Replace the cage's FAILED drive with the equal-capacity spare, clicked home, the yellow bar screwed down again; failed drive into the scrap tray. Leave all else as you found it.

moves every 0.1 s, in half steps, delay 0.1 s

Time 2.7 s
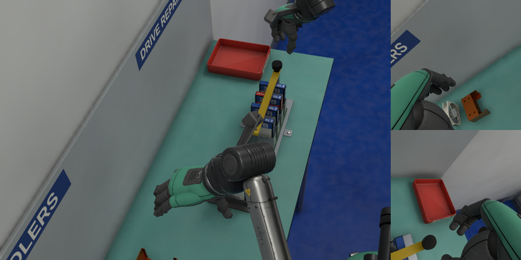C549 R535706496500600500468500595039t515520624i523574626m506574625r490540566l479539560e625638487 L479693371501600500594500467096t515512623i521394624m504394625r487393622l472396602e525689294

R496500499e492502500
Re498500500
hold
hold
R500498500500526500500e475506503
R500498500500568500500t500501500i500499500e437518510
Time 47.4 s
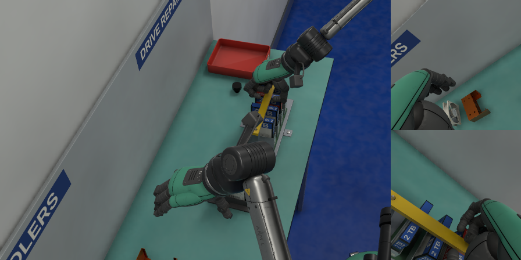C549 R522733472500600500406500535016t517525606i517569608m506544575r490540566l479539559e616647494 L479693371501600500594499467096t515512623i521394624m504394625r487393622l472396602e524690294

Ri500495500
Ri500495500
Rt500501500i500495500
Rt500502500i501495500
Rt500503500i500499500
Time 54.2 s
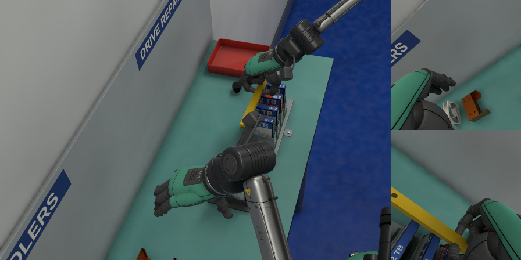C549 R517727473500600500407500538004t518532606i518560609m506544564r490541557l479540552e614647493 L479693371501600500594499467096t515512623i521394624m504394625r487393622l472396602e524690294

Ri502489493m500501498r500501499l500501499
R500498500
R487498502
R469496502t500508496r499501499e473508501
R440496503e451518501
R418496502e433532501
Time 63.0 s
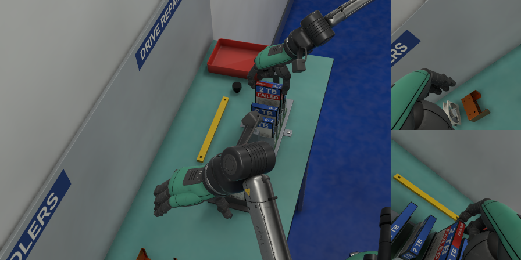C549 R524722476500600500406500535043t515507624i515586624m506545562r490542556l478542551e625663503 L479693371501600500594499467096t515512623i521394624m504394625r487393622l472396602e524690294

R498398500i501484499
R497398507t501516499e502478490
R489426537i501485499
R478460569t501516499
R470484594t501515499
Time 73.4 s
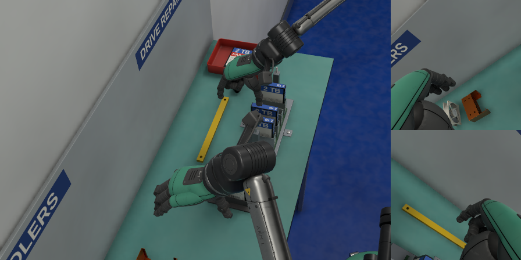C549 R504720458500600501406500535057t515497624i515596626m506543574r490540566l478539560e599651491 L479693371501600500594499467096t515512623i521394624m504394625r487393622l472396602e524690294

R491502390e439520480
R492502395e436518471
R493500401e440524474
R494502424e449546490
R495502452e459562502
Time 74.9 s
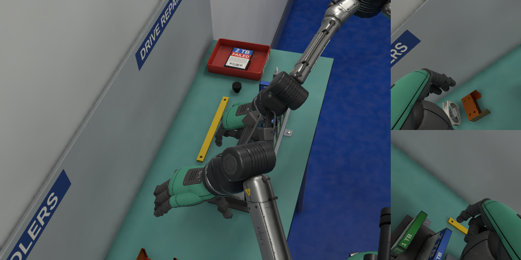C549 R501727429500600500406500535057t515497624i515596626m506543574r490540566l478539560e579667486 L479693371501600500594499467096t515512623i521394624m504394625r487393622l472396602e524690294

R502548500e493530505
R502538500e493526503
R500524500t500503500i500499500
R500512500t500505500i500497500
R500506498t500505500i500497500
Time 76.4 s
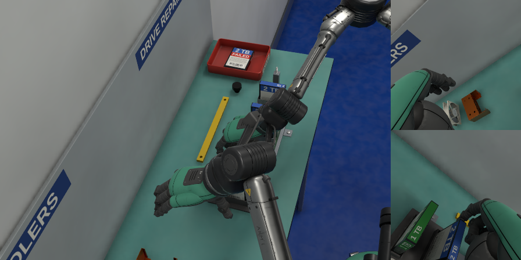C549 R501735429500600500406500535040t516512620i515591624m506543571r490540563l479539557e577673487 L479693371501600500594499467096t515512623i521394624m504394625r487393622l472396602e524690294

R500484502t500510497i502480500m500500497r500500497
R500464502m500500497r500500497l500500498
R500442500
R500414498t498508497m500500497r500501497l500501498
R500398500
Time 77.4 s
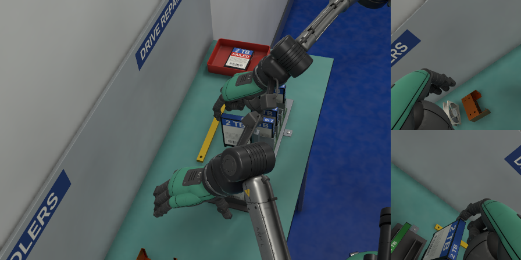C549 R504702435500600500406500535040t516513620i516592625m506544563r490541557l478541551e587659488 L479694371501600500594499467096t515512623i521394624m504394625r487393622l472396602e524690294

R545490592m500501500r499502499l500501500e575518553
R548500597e586518551
R546500597e589516544
R546496597502500500500
R547500595
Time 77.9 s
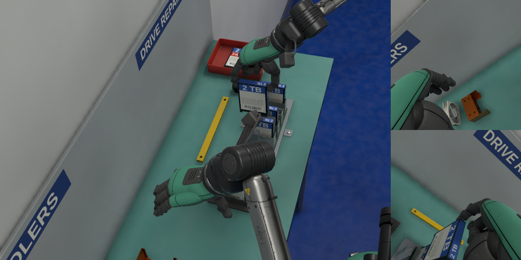C549 R516701460500600500406500534040t516513620i516592625m506545563r490543556l478542551e609664501 L479693371501600500594499467096t515512623i521394624m504394625r487393622l472396602e524690294

R546504590
R539512581
R525536550
R510560520
R502574502
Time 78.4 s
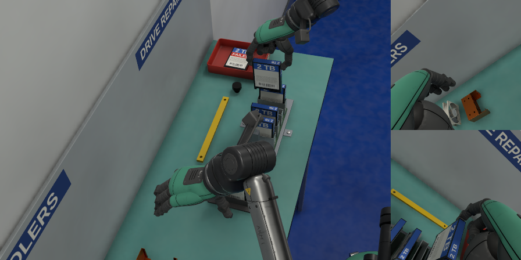C549 R524708476500600501406500535040t516513620i516592625m506545563r490543556l478542551e623673505 L479693371501600500594499467096t515512623i521394624m504394625r487393622l472396602e524690294

R500570498
R501552496
R502530498
R502514500
hold
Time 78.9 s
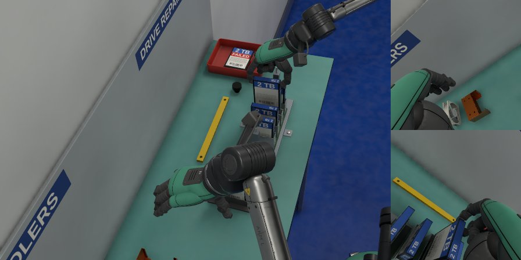C549 R524721476500600501406500535040t516513620i516592625m506545563r490543556l478542551e624676506 L479693371501600500594499467096t515512623i521394624m504394625r487393622l472396602e524690294

hold
hold
hold
hold
R500496498
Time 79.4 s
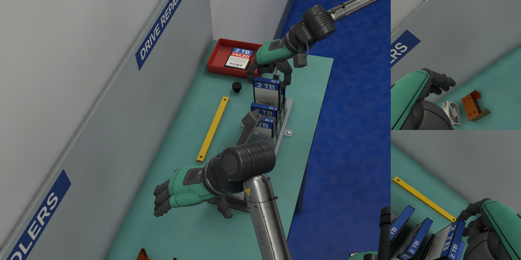C549 R524721476500600501406500535040t516513620i516592625m506545563r490543556l478542551e624676506 L479693371501600500594499467096t515512623i521394624m504394625r487393622l472396602e524690294

hold
R500496500
R500496500
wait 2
R502500498502500502500
R504500499501500504500
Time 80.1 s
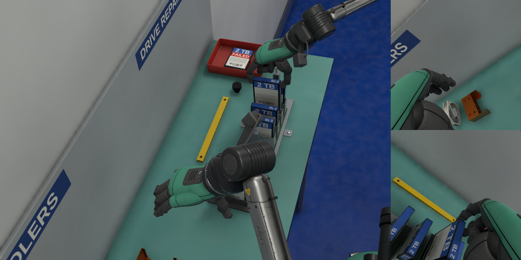C549 R524720476500600501406500535040t516513620i516592625m506545563r490543556l478542551e624675506 L479693371501600500594499467096t515512623i521394624m504394625r487393622l472396602e524690294

R507502497499500506500
R509504498499502506500
R507508497
R504512499502500502500
R502514498
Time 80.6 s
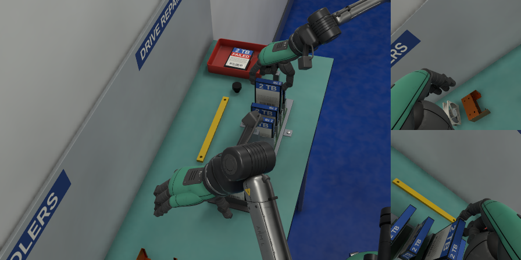C549 R525722476496600501407496535040t516513620i516592625m506545563r490543556l478542551e626677506 L479693371501600500594499467096t515512623i521394624m504394625r487393622l472396602e524690294

R502514498
R500510500
R500506500
hold
hold
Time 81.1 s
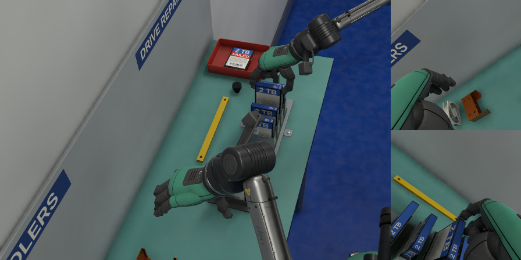C549 R525725476495600501406495535040t516513620i516592625m506545563r490543556l478542551e627678507 L479693371501600500594499467096t515512623i521394624m504394625r487393622l472396602e524690294

hold
R500502500t499517495i502466496m500500501
R500510500t501526492i503456492
R502522500498500500500t501527491i503455491e500496498
R502530498m500500499
R500532498i504458493
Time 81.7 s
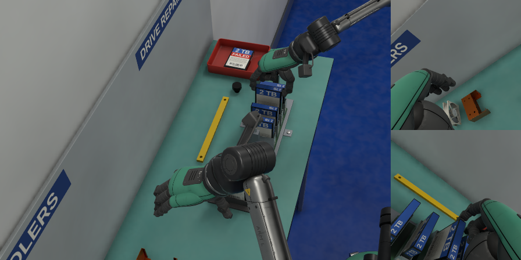C549 R525728476496600501406496535040t516513620i515591624m506545564r490543556l478542551e627678507 L479693371501600500594499467096t515512623i521394624m504394625r487393622l472396602e524690294

R500532500
R500528502
R500520500
R500526500
R500532502
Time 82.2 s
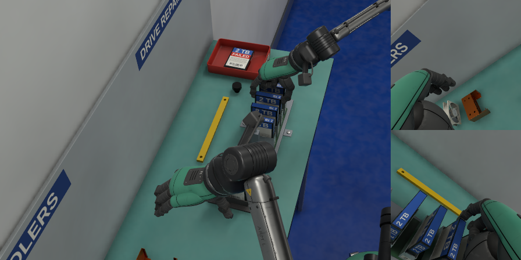C549 R525734475495600501406495535038t516516621i515594624m506545563r490543556l478542551e626678507 L479693371500600500594500467096t515512623i521394624m504394625r487393622l472396602e524689294

R499538504t502526489e498498500
R499542506e494496499
R497540506
R497538506499502496500
R497536506
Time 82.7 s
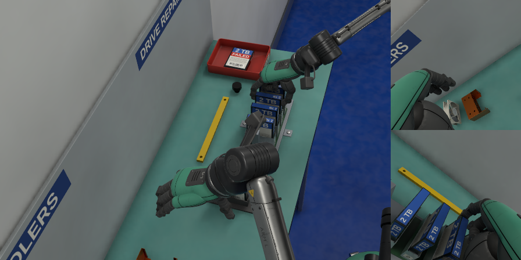C549 R525736475493600501406493535038t516517620i514595624m506545563r490543556l478542551e626678506 L480693371500600500594500467096t515512623i521394624m504394625r487393622l472396602e524690294

hold
hold
R497530506
R497528504
R497520504
R497512504
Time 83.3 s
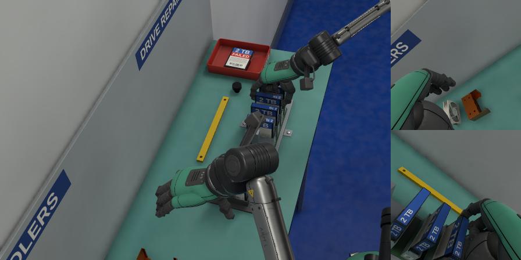C549 R525736475494600501406493535038t516516620i514594624m506545563r490543556l478542551e626678506 L480693371500600500594500467096t515512623i521394624m504394625r487393622l472396602e524690294

R498504502
R500498500
R498496500
R498494498
hold
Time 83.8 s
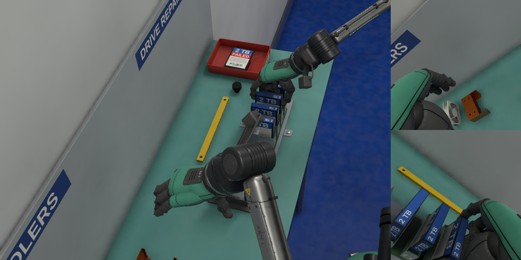C549 R525735475495600501407495535038t516516621i515594624m506545563r490543556l478542551e626677506 L479693371501600500594499467096t515512623i521394624m504394625r487393622l472396602e524690294

hold
R500496500t500515496i501477500
R500498500t500501500i500501500
R498498502t501500501
Rt502499501i500501500
R493500503t502499501i500502501
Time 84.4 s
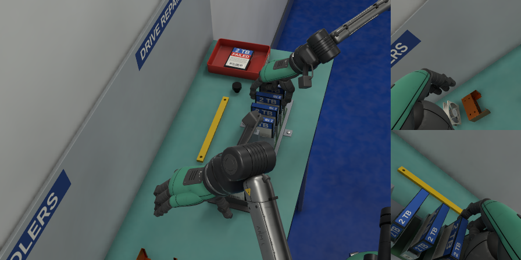C549 R525735475495600501407495535042t516513622i515596624m506545563r490543556l478542551e626677506 L479693371501600500594499467096t515512623i521394624m504394625r487393622l472396602e524689294

R493500503t501499501i500503501
R493500503t501493502m500499504r500500503l501498502
R493500503t500490502i500499501m500498507r500499504l500499503
Rt499488501m500498507r500498507l500498505
Rt498493500i500498500m500500506
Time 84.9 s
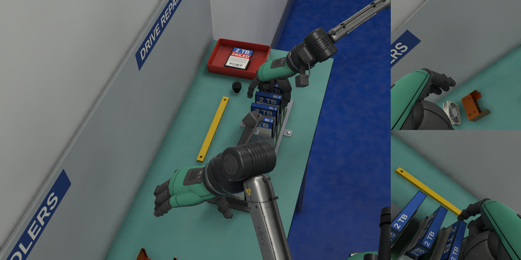C549 R524735476495600501407496535054t517502625i515598625m506543568r490542559l478541554e624676506 L479693371501600500594499467096t515512623i521394624m504394625r487393622l472396602e524690294

Rt498498500m500501505r500501503l500500503
Rt499501500i500499500r500500502l501500502
Rm500500502r500500502
Rr500499502l501500501
R500502500l500500501
hold
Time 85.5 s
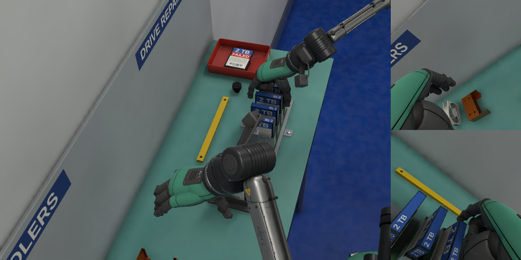C549 R524735476495600501407496535056t515498625i515596625m506544574r490541565l479540558e625676506 L479693371501600500594499467096t515512623i521394624m504394625r487393622l472396602e524690294

hold
Rl501499501
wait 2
R500492500
R500482500
R500464500
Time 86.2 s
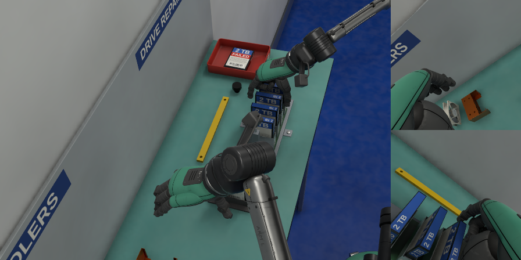C549 R524734476496600501407496535056t515498625i515596625m506544574r490540566l479539560e625676506 L479693371501600500594499467096t515512623i521394624m504394625r487393622l472396602e524690294

R498452500t500502500i500498500
R486448499t500506499i500492496
R468456498t500509494i500488490
R438472496500500498500t500511487i501488485
R411488497501500496500t501511484i502489487e414462479
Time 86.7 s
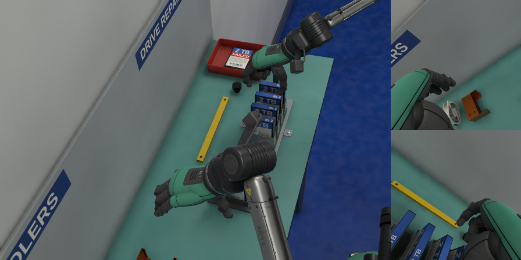C549 R517723476496600501407496535038t515509618i515582615m506544574r490540566l479539560e619669504 L479693371501600500594499467096t515512623i521394624m504394625r487393622l472396602e524690294

R397496494499500496500t501509488i502490492e400468470
R395500494t501512494i501491497e403476465
R403504494500500498500t500503498i500500499e410484462
R415514496t500501499i500499500e419498464
R435536498500500500500t500501499i500498500e438512474
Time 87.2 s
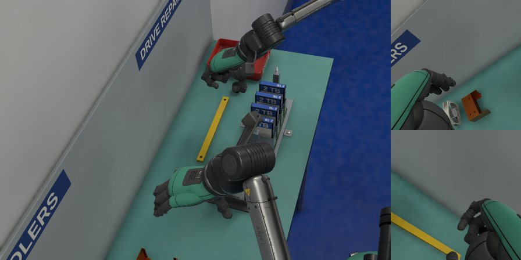C549 R494723474500600500406500535022t516521607i517573607m506544574r490540566l479539560e598664497 L479693371501600500594499467096t515512623i521394624m504394625r487393622l472396602e524690294

R458560498t500503500
R480576500t500503500
R494582501i500498500
R500566502t501503499i501496499m500500498r500500498l500501498
R502542500t500499500i500499500m499500500r500499500l500501500
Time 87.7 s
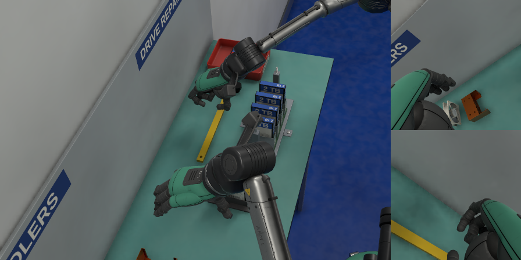C549 R486740474500600500406500535017t516524606i517569607m506544574r490540566l479539560e587669493 L479693371501600500594499467096t515512623i521394624m504394625r487393622l472396602e524690294

R502518500t500500501i499502500m500500501r500500501
Rt500500501i499502501m500500501r500500501l500500501
R500500500
hold
R500502500
R500506500
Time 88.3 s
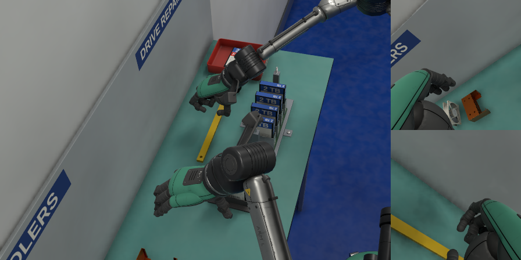C549 R486744474500600500406500535017t517525607i517569608m506543574r490540566l478539560e586670493 L479693371501600500594499467096t515512623i521394624m504394625r487393622l472396602e524690294

R502514500
R502528502
R502540502500498500500
R500548502
R501552504
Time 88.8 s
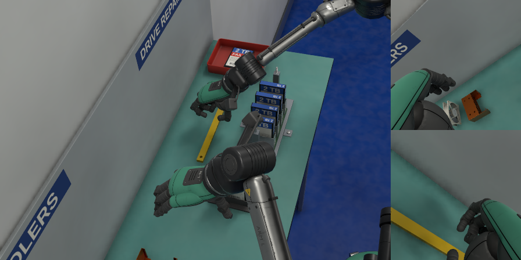C549 R486750474500600500406500535017t517525607i517569608m506543574r490540566l478539560e585672493 L479693371501600500594499467096t515512623i521394624m504394625r487393622l472396602e524690294

R502546502e492526500
R502538500
R500524500
R500516500t500503500i500497500
R500508500t501505500i501495500
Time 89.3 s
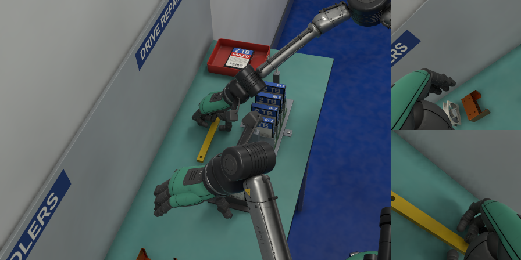C549 R486760475500600500406500535016t517525607i517569608m506543574r490540566l478539560e583678493 L479693371501600500594499467096t515512623i521394624m504394625r487393622l472396602e524690294

R502504500i501495500
Ri500495500
Ri500495500
R500502500t500502499i501495500
Rt500503499i501495500
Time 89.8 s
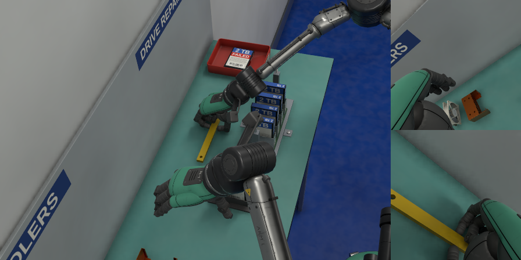C549 R486761475499600500406499535008t518530607i518562608m506543574r490540566l478539560e583678493 L479693371501600500594499467096t515512623i521394624m504394625r487393622l472396602e524690294

Rt500501500i499500500
Rt500503499i500497499m500500499r500500499l500500499
Rt500507497i501494497m500500497r500500497l501500497
Rt501509495i502491495
Rt501508496m500500497r500500497l501501497
R502496498t501509496i502489495m500500497r500500497
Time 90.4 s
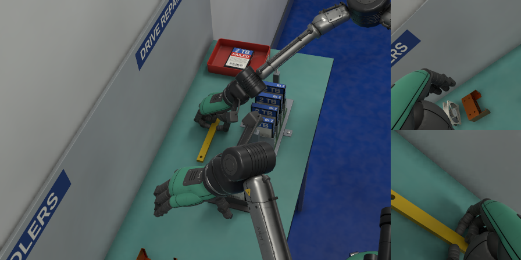C549 R486761475499600500406499535005t518532606i518561607m506543572r490540564l479539557e583678493 L479693371501600500594499467096t515512623i521394624m504394625r487393622l472396602e524690294

R500486498m500500497r500500497l500500498
R500466500m500500497r500500497l500500498
R500444500
R500422500m500500497r500501497l500501498
R500408500
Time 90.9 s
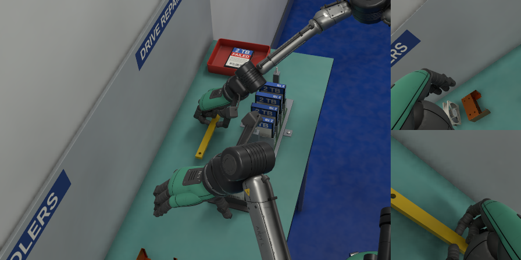C549 R486755475500600500406500535005t518532607i518560608m506544567r490540559l479540554e584675493 L479693371501600500594499467096t515512623i521394624m504394625r487393622l472396602e524690294

R500402500m500500497l500501498
R500404500m500501498r500501499
R504410499
R513418498
R531438498502500498500m500501499r499501499
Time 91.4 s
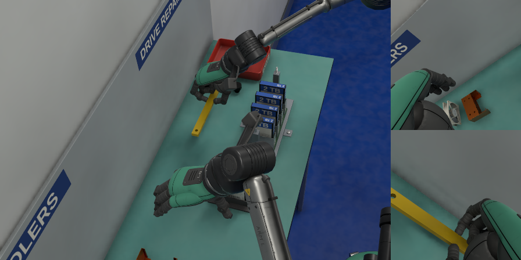C549 R486729475499600500406499535005t518532607i518560608m506544564r490541557l478542551e590664494 L479693371501600500594499467096t515512623i521394624m504394625r487393622l472396602e524690294

R550462495e541490518
R568488495
R579502493
R585510492
R587510492498500500500
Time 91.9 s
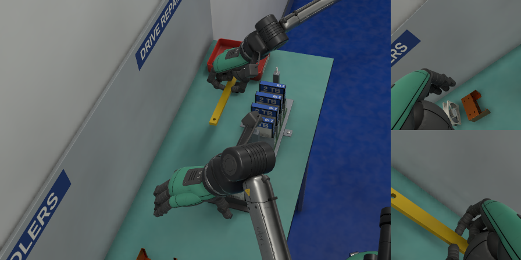C549 R502723473500600501406499535006t518532607i518560608m506545563r490542556l478542551e605664500 L479693371501600500594499467096t515512623i521394624m504394625r487393622l472396602e524690294

R583512494
R576510494
R556508495
R536504495e531520510
R517502497
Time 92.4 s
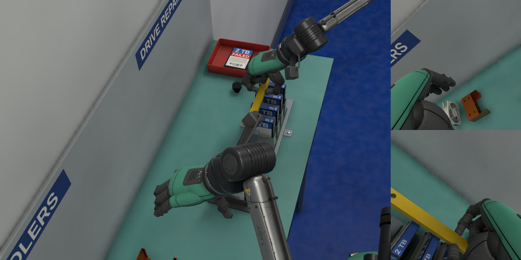C549 R521726472499600501406499535006t518532607i518560608m506545563r490542556l478542551e620669504 L479693371501600500594499467096t515512623i521394624m504394625r487393622l472396602e524690294

hold
hold
hold
R502502502498498500500
R501508504498496502500
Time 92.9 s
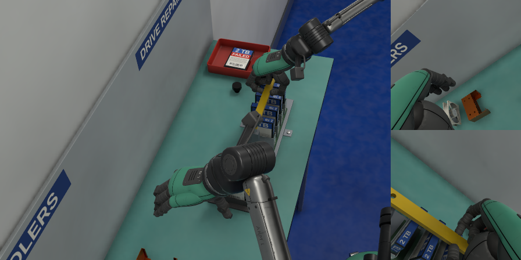C549 R522726472500600501406500535006t518532607i518560608m506545563r490542556l478542551e620670505 L479693371501600500594499467096t515512623i521394624m504394625r487393622l472396602e524690294

R501512504
R500514500
R500516498498500500500
R500516498
R500512500
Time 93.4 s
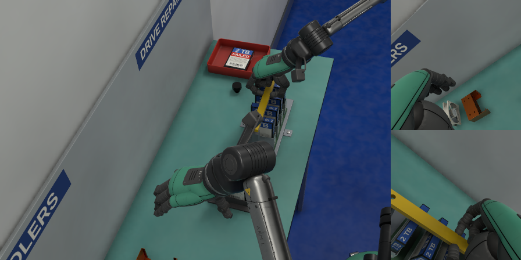C549 R522729472499600499406500533006t518532607i518560608m506545563r490542556l478542551e621671505 L479693371501600500594499467096t515512623i521394624m504394625r487393622l472396602e524690294

R500506502
hold
hold
R502502500
R502504500
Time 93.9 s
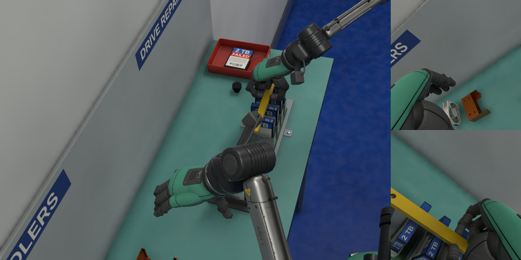C549 R522731472499600499406500533006t518532607i518560608m506545563r490542556l478542551e621672505 L479693371501600500594499467096t515512623i521394624m504394625r487393622l472396602e524690294

R500506500
R500506500t500507497i501492496
R500506500t500502499i500497499
Rt500499500i500501500
R502502500t500498500
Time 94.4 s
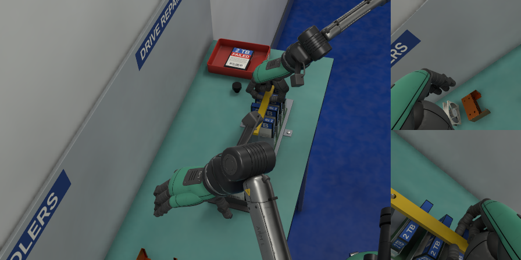C549 R522733472499600499406500533007t518531607i518561608m506545563r490542556l478542551e620672505 L479693371501600500594499467096t515512623i521394624m504394625r487393622l472396602e524690294

Rt500498500i500502500
Rt500497500i500502500
Rt499495500i499507499m500499502r500499501l500499501
Rt499494500i499508500m500499505r501497503l500498504
Ri499506500m500500506r500499506l500499503
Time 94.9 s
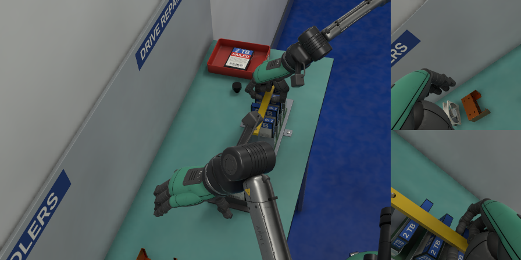C549 R522733472499600499406500533016t518525607i517568608m506544565r490540558l478540553e620672505 L479693371501600500594499467096t515512623i521394624m504394625r487393622l472396602e524690294

Rm500500506r500500505l501498503
R500498500m500500505r500499503l501499504
R500492500m500499505r500500502
R500484500r500500502l500501503
R500468500502502500500r500500502l500500502
